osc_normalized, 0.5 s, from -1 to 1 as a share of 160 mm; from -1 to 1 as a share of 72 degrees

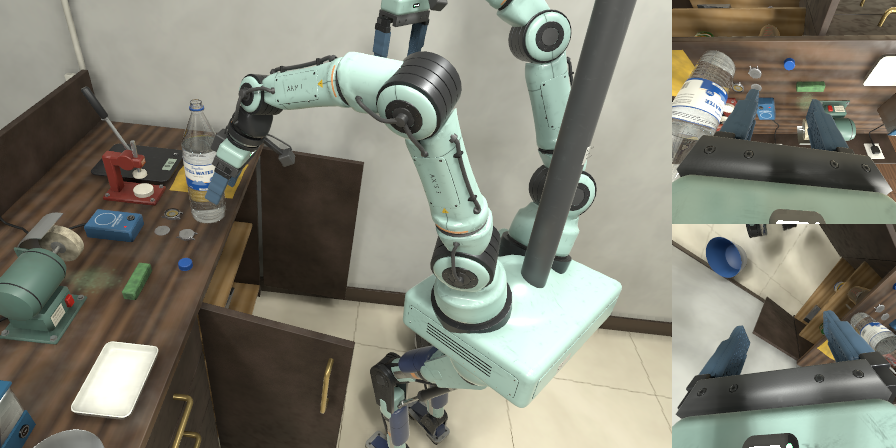R 296 31 1219, 0 0 -100, 0 100 0, 94. L 366 417 1002, 28 27 -92, -57 82 7, 62. Camera -327 770 1548, 55 -54 -63, -65 -76 8

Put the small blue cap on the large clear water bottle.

[0.000, 0.000, 0.000, 0.000, 0.000, 0.000, -1.00, 0.198, 0.268, -0.596, 0.047, -0.102, 0.175, -0.31]
